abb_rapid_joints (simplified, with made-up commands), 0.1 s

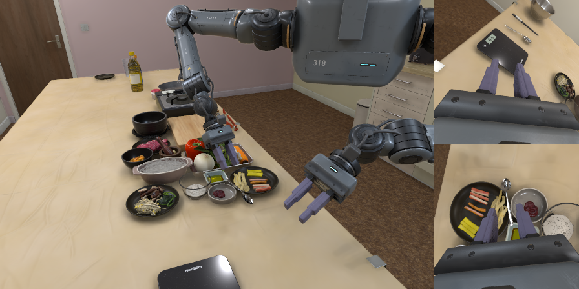R joints 55 103 -106 135 -15 -1 -134, 263 -307 95, 35 52 -78, 83 -56 0, 35. L joints 49 30 -73 108 -16 -44 -92, 549 -61 191, 68 -55 -49, -48 -83 28, 30. Torso joints 496. Base. Camera 1043 -32 580, -83 -34 -45, -36 93 -3
T_ROB_R: MoveAbsJ [54.9,103.5,-105.7,135.5,-14.9,-0.8,-134.1], v10, fine, tool0;
T_ROB_R: g_MoveTo 35.0;
T_ROB_L: MoveAbsJ [49.4,30.2,-73.0,108.5,-15.6,-44.0,-92.1], v10, fine, tool0;
T_ROB_L: g_MoveTo 30.4;
Set_torso [495.7];
Set_base [0.0,0.0,0.0];

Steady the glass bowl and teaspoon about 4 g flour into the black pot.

T_ROB_R: MoveAbsJ [54.2,103.8,-106.2,134.8,-14.5,0.4,-135.8], v80, fine, tool0;
